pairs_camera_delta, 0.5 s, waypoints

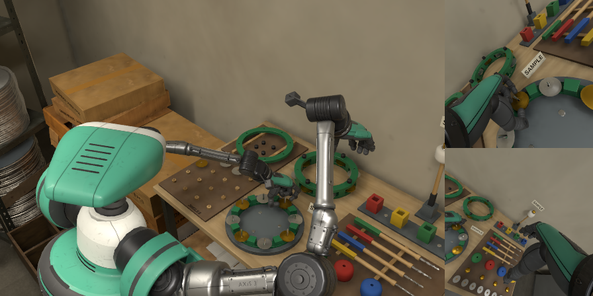R 283 24 1089, 6 80 60, 73 -45 52, 96, tips 15 -12 123, 21 106 124, 4 106 125, -13 107 122, -28 104 102. L 207 188 1535, 12 85 52, -92 29 -26, 23, tips 17 -21 106, 16 -73 108, 6 -44 68, -10 -41 61, -22 -40 55. Base. Camera 1107, -6 -80 -60

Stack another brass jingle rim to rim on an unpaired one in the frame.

R: position x=+0 y=+0 z=+0 | L: position x=+0 y=+0 z=+0 grip=+7 thumb thumb_x=-2 thumb_y=+6 thumb_z=+2 index index_x=-1 index_y=-5 index_z=+1 middle middle_x=+0 middle_y=+0 middle_z=+5 ring ring_x=+0 ring_y=+2 ring_z=+3 little little_x=+0 little_y=+1 little_z=+4
